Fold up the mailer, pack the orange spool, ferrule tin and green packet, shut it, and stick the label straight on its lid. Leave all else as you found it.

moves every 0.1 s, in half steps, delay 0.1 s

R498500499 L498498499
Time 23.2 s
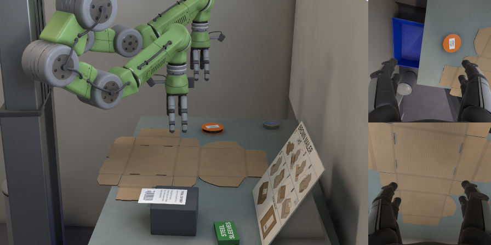C521 R496650656500600500493500600126t518426647i518574647m482574647r482426647e446608602 L516635741500600500508500400126t518574647i518426647m482426647r482574647e453599706

Lt500502499i500498499m500498499r500502499
Lt500510495i500490495m500490495r500510495
R499498497 Lt500519488i500480489m500480489r500520489
Lt500522483i500476484m500476484r500524484
Lt500517485i500481486m500481486r500519486
hold
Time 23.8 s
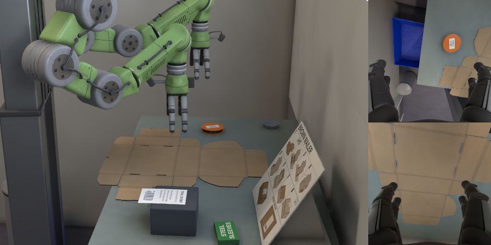C521 R496650656500600500492500600126t518426647i518574647m482574647r482426647e446608602 L516635741500600500508500400126t518595632i518405634m482405634r482595634e453599706

Lt500503497
Li500498499m500498499r500502499
hold
Rt500498499i500503499m500503499r500497499
Rt500490495i500510495m500510495r500490495
Rt500481488i500520489m500520489r500480489
Rt500476482i500524484m500524484r500476484
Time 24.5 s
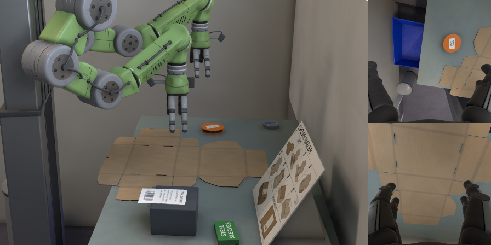C521 R496650656500600500492500600126t518420644i518580644m482580644r482420644e446608602 L516635741500600500508500400126t518600627i518397629m482397629r482603629e453599706

Ri500519486m500519486r500481486
hold
hold
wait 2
B498502498
B491506494
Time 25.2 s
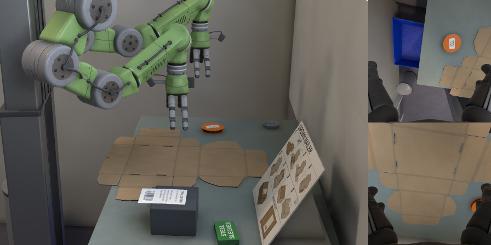C521 R496650656500600500492500600126t518399627i518601629m482601629r482399629e446608602 L516635741500600500508500400126t518600627i518397629m482397629r482603629e453599706

B481513487
B472519480
B464526474
B457531469
B451535464
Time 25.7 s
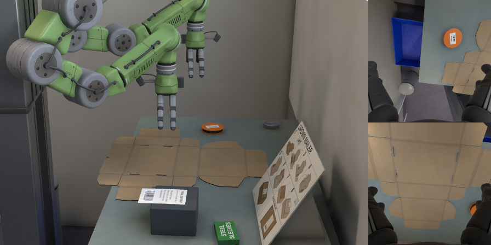C521 R486650658500600500498500600126t518399627i518601629m482601629r482399629e432608607 L511635742500600500502500400126t518600627i518397629m482397629r482603629e445599711

B448538461
B445541459
B443542458
B443542458
B445540460
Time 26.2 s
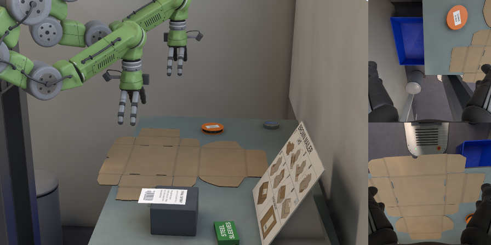C521 R459650667500600500512500599126t518399627i518601629m482601629r482399629e399608624 L495635747500600500488500401126t518600627i518397629m482397629r482603629e426599725

B449537462
B454534466
B461529470
B468523476
B476517482
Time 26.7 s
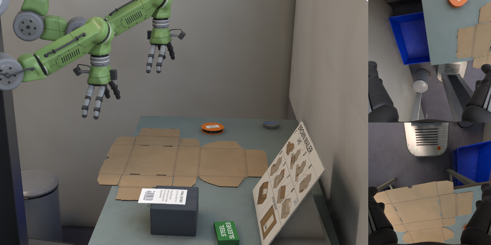C521 R435650680500600500525500597126t518399627i518601629m482601629r482399629e370608644 L481635754500600500476500403126t518600627i518397629m482397629r482603629e411599741

B485511489
hold
hold
hold
L501500496
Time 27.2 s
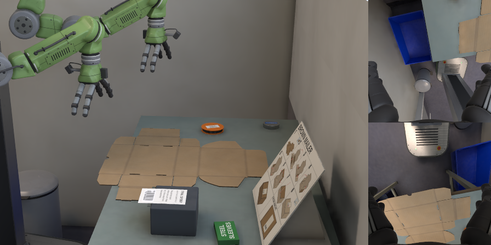C521 R429650683500600500528500596126t518399627i518601629m482601629r482399629e363608650 L478635756500600500472500404126t518600627i518397629m482397629r482603629e407599745

hold
hold
hold
hold
hold
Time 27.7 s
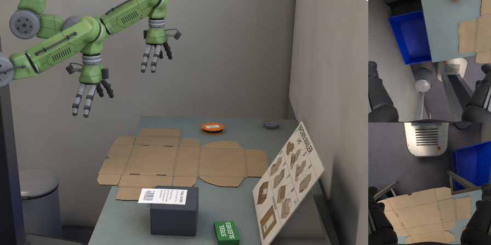C521 R429650683500600500528500596126t518399627i518601629m482601629r482399629e363608650 L478635756500600500472500404126t518600627i518397629m482397629r482603629e407599745

hold
R498504499 L498504499
R496518501e500520500 L496518501e500520500
R496534501e500536500 L496532501e500534500
R498542499e500542500 L498540499e500542500
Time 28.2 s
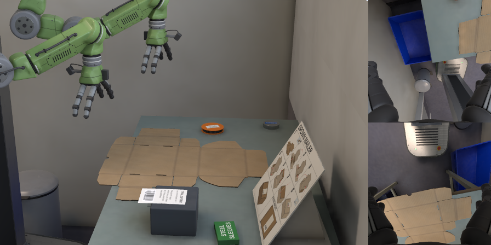C521 R430652683500600500528500596126t518399627i518601629m482601629r482399629e363610650 L478637756500600500472500404126t518600627i518397629m482397629r482603629e407601745

R501532498e500534500 L501532498e502534501
R499518497e500520500 L498518499e500520500
hold
hold
hold
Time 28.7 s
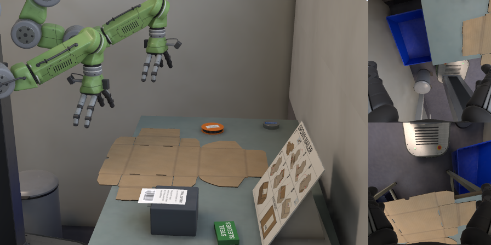C521 R430658683500600500528500596126t518399627i518601629m482601629r482399629e363617650 L478644756500600500472500404126t518600627i518397629m482397629r482603629e407608745

hold
R555496459490492484500t500502501i500498501m500498501r500502501 L516512465496524499500t500498502i500502501m500502501r500498501
R612492415479484468500t500507506i500492505m500492505r500508505 L531526430490550499500t500492507i500509505m500509505r500491505
R636484387471480461500t500512510i500487509m500487509r500513509 L538532411488562498500t500487511i500513508m500513508r500487508
R630476379466482462500t500511509i500487508m500487508r500513508 L532530408488562498500t500488510i500512508m500512508r500488508
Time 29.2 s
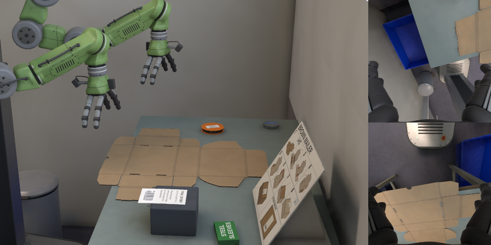C521 R440658675510599494523504597126t518402629i518598632m482598632r482402632e366618651 L481646749500600497457497410126t518598630i518401631m482401631r482599631e409610744

R622466372461484464500t500513510i500490507m500490507r500510507 L526528408488562498500t500488509i500511508m500511508r500489508e525508483
R613456369457484465500t500512508i500491506m500491506r500509506 L520528408489562496500t500488508i500511507m500511507r500489507e519496481
R601444365454486466500t500512507i500488507m500488507r500512507e528504492 L513528408487562496500t500489507i500513508m500513508r500487508e518498478
R593436364452488467500t500511505i500487506m500487506r500513506e524500491 L510528406486562498500t500490504i500514506m500514506r500486506
R587424362447492468500t500508503i500487504m500487504r500513504e527504490 L506528405486562498500t500492502i500513504m500513504r500487504e517508487
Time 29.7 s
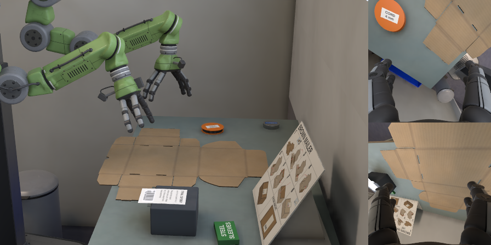C521 R472649642541585466513531594126t518421644i518581643m482581643r482419643e375620650 L488654725497599488416491447126t518578645i518419643m482419643r482581643e416612739

R580416364445494467500t500506501i500490502m500490502r500510502 L502528404486562498500t500493501i500511502m500511502r500489502
R570398369442494466500t500504500i500489500m500489500r500511500 L497526406488562498500t500497499
R560386376440496465500t500504500i500488500m500488500r500512500 L493524413488558498500t500497500i500505500m500505500r500495500
R550372386436498464500t500506500i500489500m500489500r500511500 L493514445492536498500
R541362395432498465500t500510500i500488500m500488500r500512500 L497504478t500497500
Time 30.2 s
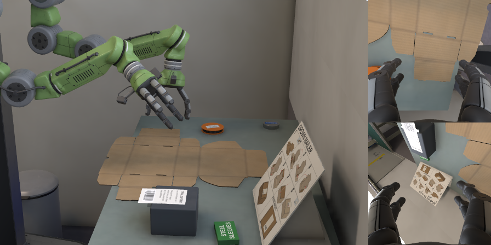C521 R493625607562548437521567571113t518432647i518561647m482561647r482439647e382622647 L489662701488598481401488501117t518568647i518435647m482435647r482565647e422614732

R532352408426496467500t500510500i500488500m500488500r500512500 Lt500499500i500501500m500501500r500499500
R526348420423494471500t500509500i500490500m500490500r500510500 L497498503498500499500t500496501i500508501m500508501r500492501
R530356455418486479500t500508500i500495500m500495500r500505500 Lt500499500i500499500m500499500r500501500
R531368495416478487500t500509500
R521372545415476485500
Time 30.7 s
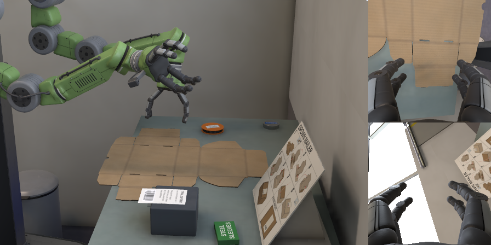C521 R503587585571487430538590521084t518446647i518546647m482546647r482454647e388624642 L488662698488597480401489507107t518564648i518440647m482440647r482560647e422614731

R510382585416474481500t500504500i500488499m500488499r500512499
R521426623422464493500t500499500i500499500m500499500r500501500
R540478641430456513500t500501500i500499500m500499500r500501500 Le505512497
R547532644439450531500t500503499i500505500m500505500r500495500
R547570633445452545500
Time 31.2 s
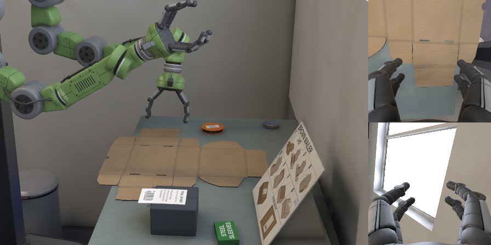C521 R511564609583449476544585471074t518452647i518542647m482542647r482458647e390627639 L488662698488597480401489507112t518564647i518436647m482436647r482564647e422615731

R541612587451470560500
R532638536452492570500e485436501 Le503502499
R516658508450500576500
R498660499450498576500e498474499
R474660496450494576500e501492498
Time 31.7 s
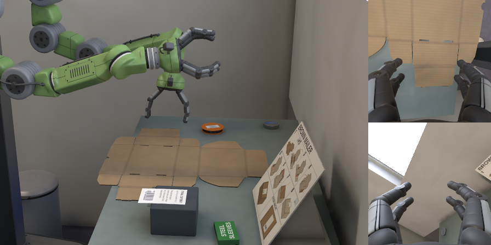C521 R522594628600497509508580441073t518455646i518544646m482544646r482455646e386612640 L488662698488597480401489507112t518564647i518436647m482436647r482564647e422616731

R457654490452490575500e509500499
R449646483456482576500e521492492
R449644475458474577500
R459632459461466574500
R466624449467458574500
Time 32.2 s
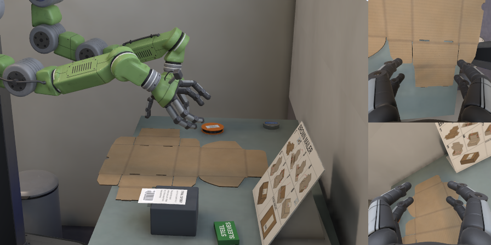C521 R511636625578562508476542412073t518455646i518544646m482545646r482455646e389610639 L488662698488597480401489507112t518564647i518436647m482436647r482564647e422616731

R466608443476450572500
R463588446486450567500e605456448 Le503498499
R471548465495468542500e570474466 L498498499
Re530490487
R494496500
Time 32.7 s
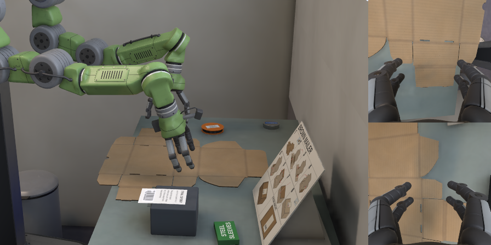C521 R502662612529595514497516401073t518455646i518544646m482545646r482455646e410601629 L489663698488597480401489507112t518564647i518436647m482436647r482564647e422616731

R497494501498500499500
hold
hold
R500528500 L500530500
R497554501 L499556502
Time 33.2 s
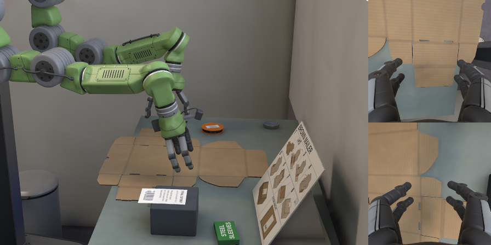C521 R502662612528595514498515401073t518455646i518544646m482545646r482455646e411601629 L488662698488597480401489507112t518564647i518436647m482436647r482564647e422616731

R494562500 L497562503
R494546500 L497546503
R494534500 L495534503
R492524504 L492522499
R482512511 L481512494
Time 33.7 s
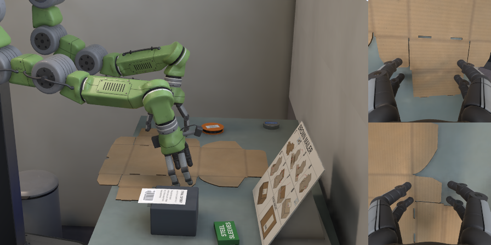C521 R501675612528595514498515401073t518455646i518544646m482545646r482455646e411606629 L488675698488597480401489507112t518564647i518436647m482436647r482564647e421622732

R468502519500502500500 L470504488500502500500
R451500522500508500500 L470500496500508500500m500501500
R438500522500514500500 L478500510500514500500
R432500520502518501500 L486498518500518500500
R432500520502518501500 L489500520500518500500
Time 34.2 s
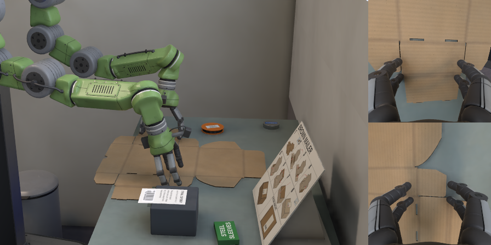C521 R492676616529595512493514401073t518455646i518544646m482545646r482455646e401610633 L483677698488597481401490512112t518564647i518436647m482435646r482564647e417624732

R437502517502518501500 L491500520500518500500m500502501
R444502517502516501500e445518520 L492500516499516502500e501498503
R456502513501512503500e472510510 L492498512499512502500e502500501
R468502508499508502500m500500501e473508510 L493500508500508500500m500503500e502500501
R482502505500506500500 L496500505e502500501
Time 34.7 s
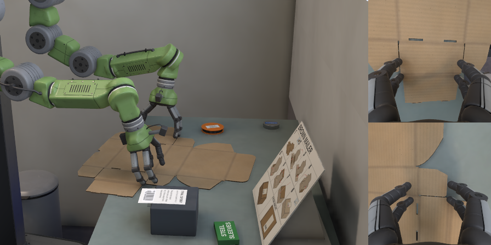C521 R478676620530595508479515403073t518455646i518544646m482545646r482455646e386614638 L481676702485597482404490526112t518564647i518436647m482435647r482564647e416624733

R493498502m500500501 L499496502m500503500e504496499
R501480498 L503478503e509490497
R504462495 L508460502
R504464495 L506466502500500500500m500499500
Rm500500499
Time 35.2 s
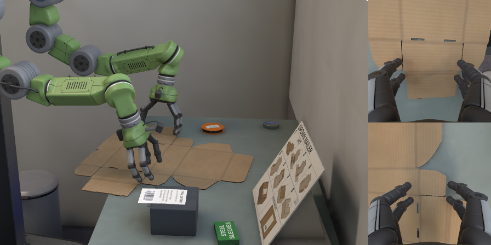C521 R477672619531595507476515404073t518456646i518544646m482545647r482455646e384612639 L481673703485597483404490528112t518564647i518436647m482438647r482564647e417622733

hold
Lm500499500
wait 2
R497498501 L498496499
hold
L497498501
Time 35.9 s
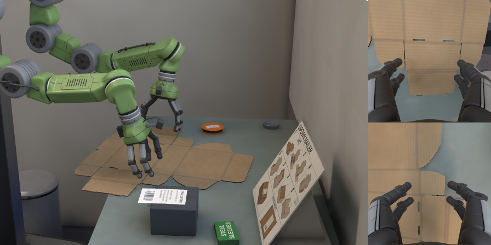C521 R477671619530595507476515404073t518456646i518544646m482545646r482455646e384612638 L482671703484597483405490528112t518564647i518436647m482436647r482564647e417621733

hold
hold
hold
R506498506501474492500
R515498511502448482500 L492498493501500498500
R521498513503436478500 L459498459505500485500
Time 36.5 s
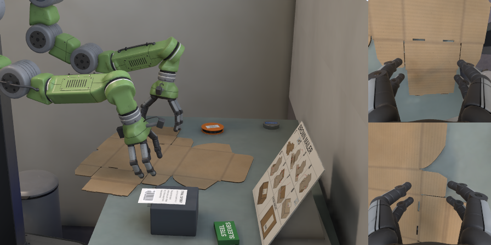C521 R478671620533594511488516402073t518456646i518544646m482545646r482455646e384612638 L482671703484597483405490528112t518564647i518436647m482436647r482564647e417621733

R521498513503436478500 L422498422508500469500
R521496513503436478500 L401498404509500461500
R519498513504436476500 L396496405508500463500
R523498514504436476500 L394492413505498466500
R525500514503438478500 L393488423504498470500
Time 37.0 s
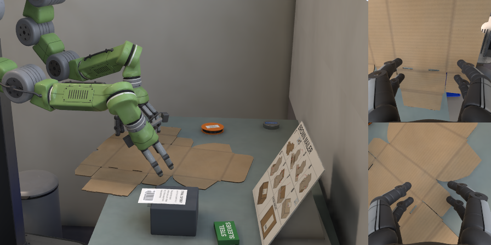C521 R484670624538586535547515413073t518456646i518544646m482545646r482455646e389614634 L462670683512599490405515528112t518564647i518436647m482436647r482564647e397628734

R526498517503438478500 L393492433502498475500
R524498516503436478500 L400504444501500479500
R523498514502436475500 L432530465497500482500
R523500514501438477500 L466552481494500485500
R517514512502452482500 L501552490496500488500
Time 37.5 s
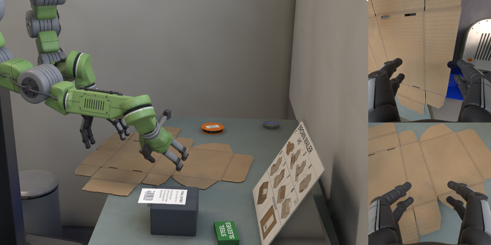C521 R490670629528578556588503452073t518456646i518544646m482545646r482455646e402612626 L440673669533594491410535526112t518564647i518436647m482436647r482564647e385630741

R514528509502466488500 L524536491495500490500
R504538506500482494500 L532520492
R501534503 L532504492499500497500
R496522501e503504499 L520472496e511508480
Re497514501 L514438496t500496501r500498500
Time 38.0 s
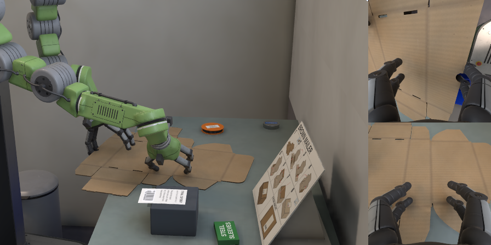C521 R493675630521575562596496472073t518456646i518544646m482545646r482454645e412610622 L445679667539592489412540526116t518568646i518436647m482436647r482567646e385634741

R496520501 L517410493499500497500t500494501
Rr500499502 L527394490499500496500t500493501r500496501
Rr500499502 L535388488498500493500
Rr500499502 L545390485498498493500t500493502r500495501
Rr500499502 L556394483497498491500t500493502
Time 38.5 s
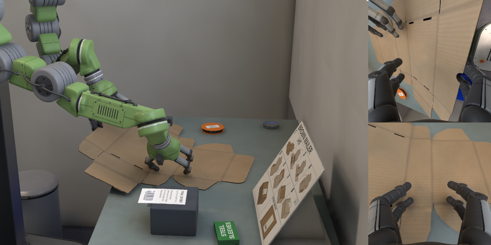C521 R493675630520576562596497472073t518456646i518544646m482545646r482455645e413610622 L451655665542590487414544526114t518566646i518436647m482436647r482566646e389630735

Rr500499503 L566400479497498491500r500496501
L575410478499498491500
L581418476499498491500
Rr500498502 L588428474499500491500t501497501r500501500
Rr500498502 L591438473496500492500r500502500
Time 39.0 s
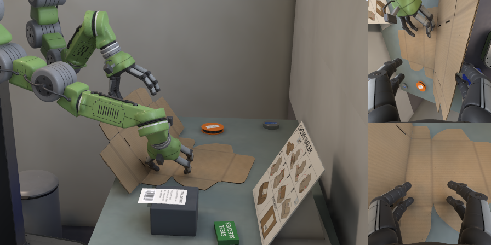C521 R493675630520576562596498472073t518456646i518544646m482545646r482455647e413609622 L469632660548587486417550524110t518562647i518436647m482436647r482562647e400621721

L579454478498500493500
L564470483497500495500t500499500
L553480486497500495500
L544486487
L528492492
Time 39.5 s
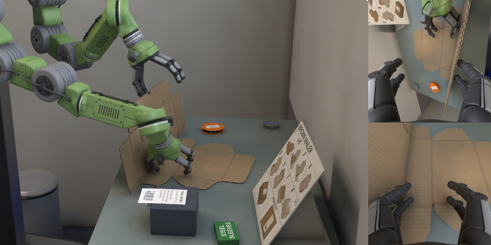C521 R493675630520576562596498472073t518456646i518544646m482545646r482456647e413609622 L487623655551584485419553524111t519563647i518436647m482436647r482564647e412614712

Lt499499500
Rr500497501
hold
Lt500499500
L482506505
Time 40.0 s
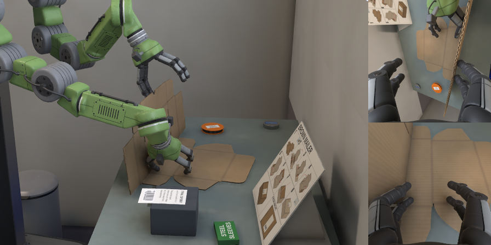C521 R493675630520576562596498472073t518456646i518544646m482545646r482456647e413609622 L489622654552584485419554523111t518563647i518436647m482436647r482564647e414613710

L442518517501500503500
L407532526503500505500
L398546530502500507500t500500501
L405560528503500509500t500501500
L413574526503500509500
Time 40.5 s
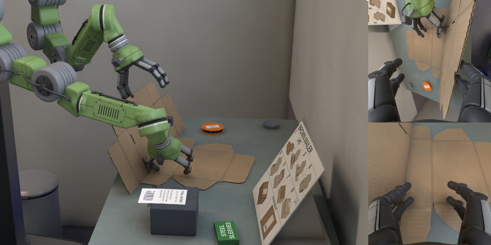C521 R493675630520576562596498472073t518456646i518544646m482545646r482456647e413609622 L471629659549586485418552524112t518564647i518436647m482436647r482564647e404618718

Rr500496501 L423584523503500509500
L431592519503500509500
R492504504 L443596526503500509500
R490470505499500497500 L458598537503500509500
R479440512496500499500 L471596549503500509500
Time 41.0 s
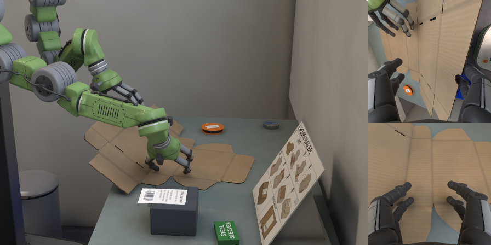C521 R493675630519576562596498472073t518456646i518544646m482545646r482455647e413609622 L453652666543590487414544525112t518564647i518436647m482436647r482564647e391626732

R460426527488500504500r500500499 L479594558
R433440543482500511500r500502499 L484590562501500503500
R417456555480500515500 L489588560
R412478555483500513500 L496572551
R415500552488500511500r500501500 L501544536
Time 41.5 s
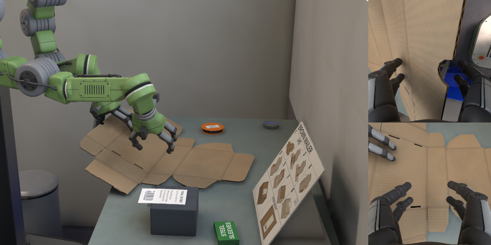C521 R479661639514584552596501472073t518456646i518544646m482545646r482454647e399609631 L449676680539591489412541526112t518564647i518436647m482436647r482564647e381632747

R427522541 L504518520
R449540527 L501506509
R470550513
R485556506
R495554503
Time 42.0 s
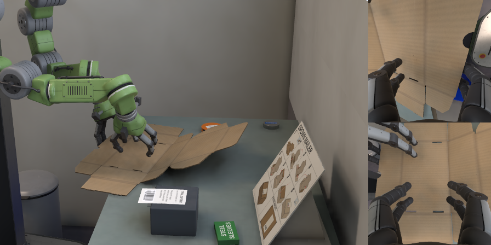C521 R465669646511586549596503472073t518456646i518544646m482545646r482455647e385613638 L450680684539591489412541526112t518564647i518436647m482436647r482564647e378633751

R497550501
R500536500
R496522501
Rm500504502
hold
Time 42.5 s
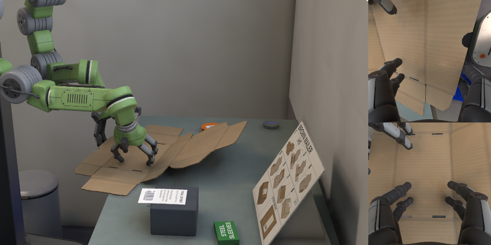C521 R466676646513586549596501472073t518456646i518544646m482543645r482455646e385616638 L450679684539591489413541526113t518564647i518436647m482436647r482564647e378633751

Rm500504502
R494520500m500505502
hold
Rm500506502 L504502499
Rm500507502 L505502497
hold
Rm500508502
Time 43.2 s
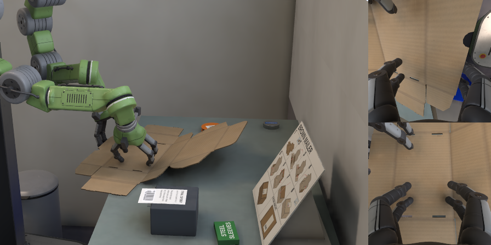C521 R466676646513587548596501472073t518456646i518544646m482542646r482455646e385617639 L450680684539591489413541526113t518565646i518436647m482436647r482564647e378633750

Rm500509503
L503498499499500502500
Rm500510502 L513484498502502507500t500498501
L524466497504502514500
Rm500511501 L533456494507502523500
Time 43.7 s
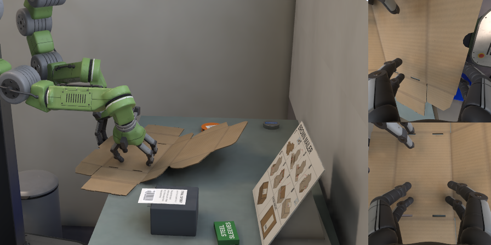C521 R466676646514587548596500472073t518456646i518544646m482543647r482455647e384617639 L451678684536592489412538527114t518566646i518436647m482436647r482564647e379633749

L537452489509500530500
Rm500510501r500499501 L545456483512500535500t501495501r500499500
L553464480512500535500t501494501
Rr500498501 L548480482509498530500r500498500
Rm500510500 L535498488508498526500t500494501
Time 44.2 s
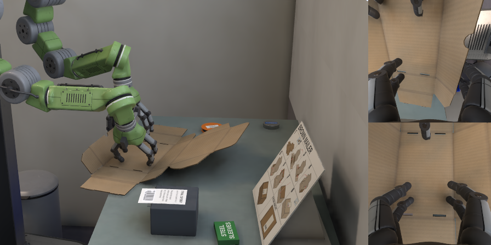C521 R466676646514587548596500472073t518456646i518544646m482544647r482456647e384617639 L460668681511599497405511531114t519566646i518436647m482436647r482565647e395626733

Rm500511500 L521524494508498528500r500499500
Rr500498500 L512544496508498532500t500494501
R496522501502500507500m500511500 L505556497507498523500
L505552497t500493501
Rr500497500 L503536499
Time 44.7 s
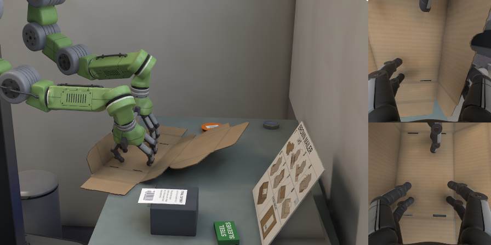C521 R466676646514587548596501472073t518456646i518544646m482544646r482456647e384617639 L462676681488599503405488530112t518564646i518436647m482436647r482564646e409620724

Rr500497500 L502522501502500501500
Rr500496500
Rr500495500 Lt500498501m500499500
R497518497 Lt500499502
R487490477501506503500r500495500 Lt500500502m500498500
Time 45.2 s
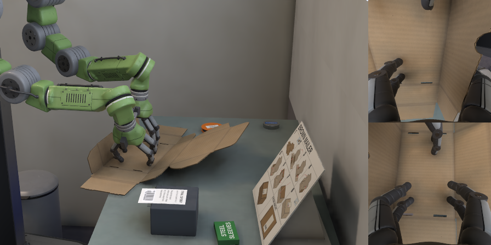C521 R465676646514587548596501472073t518456646i518544646m482546646r482456646e385617639 L463677680491600502405491530108t518561646i518437647m482437647r482564646e408622725

R472462451500510500500m500509501 Li500498500r500499501
R460456417502510501500m500501500r500501500 L499518502t500499501
R445476391503504505500m500493500 Li500496499
R437494376502500507500m500491499r500503500 Lt500498500i500495499m500495499
R435498378502500507500
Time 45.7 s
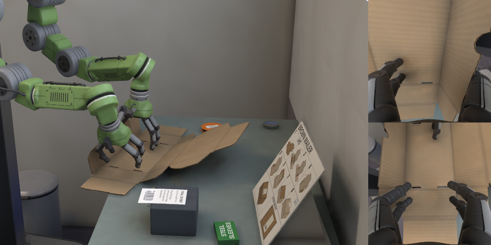C521 R455670628515586548594501467073t518456646i518544646m482550647r482453647e379614636 L463677680491600502405491530110t518564647i518438647m482438647r482564647e408622725

R424504412502500507500m500497500e484500478 Li500495499
R416506455500500506500e465516503 Lm500495499e508502496
R430508502500500506500
R457506536 Li500494499m500494499r500498500
R486508554
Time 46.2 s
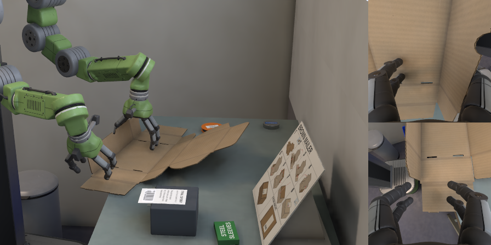C521 R437671615512586549594506466073t518455646i518544646m482546647r482455647e373615634 L463677680491600503405491530111t518563647i518437646m482437646r482564647e408622725

R512508554499498504500
R548504528497498503500 Lt500499500
R580502501494500504500 Li500495499m500495500
R596500502489500507500
R597500525488498511500t500500501
